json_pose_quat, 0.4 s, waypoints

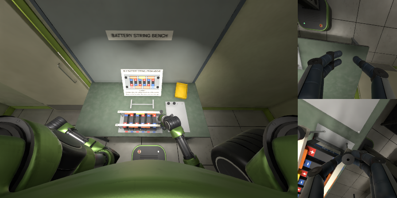R 323 -108 1013, -3 -1 -100, -83 -56 3, 20, tips 0 -19 145, 12 18 146, -12 18 147. L 248 586 1052, 0 -1 -100, -3 100 -1, 26, tips 0 22 145, 12 -21 147, -12 -21 147. Base. Head 0 60. Camera 97 1 1834, 50 0 -87, 0 -100 0
{"right": {"position": [0.323, -0.108, 1.013], "rotation": [0.013, 0.882, -0.471, -0.008], "gripper": 0.020, "thumb": [0.000, -0.019, 0.145], "index": [0.012, 0.018, 0.146], "middle": [-0.012, 0.018, 0.147]}, "left": {"position": [0.248, 0.586, 1.052], "rotation": [0.001, -0.017, 1.000, -0.003], "gripper": 0.026, "thumb": [0.000, 0.022, 0.145], "index": [0.012, -0.021, 0.147], "middle": [-0.012, -0.021, 0.147]}, "base": [0.000, 0.000, 0.000], "head": [-0.001, 1.048]}

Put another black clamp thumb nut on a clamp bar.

{"right": {"position": [0.324, -0.108, 1.013], "rotation": [0.013, 0.882, -0.470, -0.008], "gripper": 0.033, "thumb": [0.000, -0.026, 0.145], "index": [0.012, 0.025, 0.146], "middle": [-0.012, 0.026, 0.147]}, "left": {"thumb": [0.000, 0.021, 0.146]}, "head": [-0.002, 1.046]}
